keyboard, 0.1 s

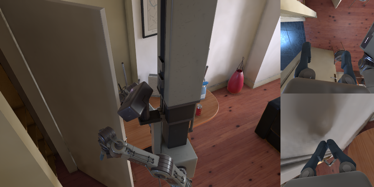R -295 1158 1056, -59 69 -41, -37 22 90, 0. L -194 898 569, -7 99 9, 98 6 21, 72. Base. Camera 2388, -4 66 75, 100 6 0

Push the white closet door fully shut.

R> a7 s9
